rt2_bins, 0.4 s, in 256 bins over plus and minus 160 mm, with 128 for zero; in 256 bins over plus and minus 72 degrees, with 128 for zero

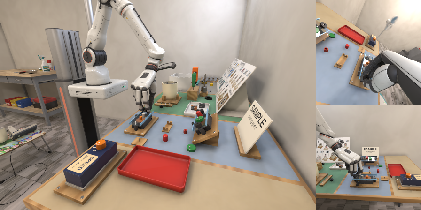R 491 -158 70, 1 -1 -100, -20 -98 0, 12, tips 20 48 177, 34 81 178, 8 83 177, -14 58 83, -30 58 75. Base. Camera 774 -805 340, -31 89 -34, 95 32 -3

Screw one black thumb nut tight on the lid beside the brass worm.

0 129 128 128 128 128 47 255 128 128 128 128 128 128 128 128 128 127 128 126 127 129 126 128 128 128
